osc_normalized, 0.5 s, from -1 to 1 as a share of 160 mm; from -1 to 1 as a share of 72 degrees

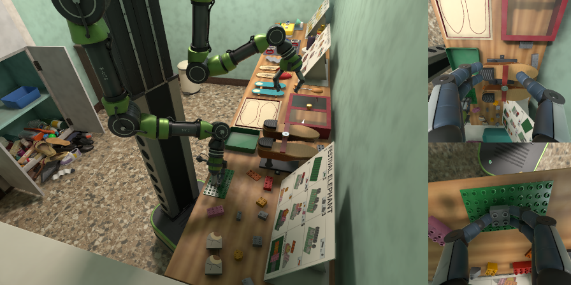R 295 -34 33, -3 4 -100, -41 91 5, 25, tips 0 -20 144, 12 22 146, -12 22 146. L 342 400 290, -1 0 -100, 94 34 -1, 58, tips 0 38 145, 12 -37 147, -12 -37 147. Base. Camera 803 -517 869, -54 52 -66, 74 67 -8

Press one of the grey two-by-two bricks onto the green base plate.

[-0.002, 0.001, -0.089, 0.000, 0.000, 0.000, 0.84, 0.000, 0.000, 0.000, 0.000, 0.000, 0.000, 0.000, 0.000, 0.000, 0.000, 0.000, 0.000, 0.000, 0.000, 0.000, 0.08, 0.000, 0.000, 0.000, 0.000, 0.000, 0.000, 0.000, 0.000, 0.000, 0.000, 0.000, 0.000]
